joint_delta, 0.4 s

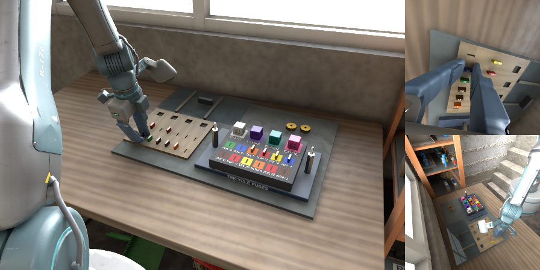R joints -27 37 110 -14 23 130, 534 235 30, 19 0 -98, 98 -1 19, 17. Torso joints 144. Base. Camera -29 -254 559, 71 37 -60, 44 -90 -4

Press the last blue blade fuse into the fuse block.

R504464501519533475483 B500500500
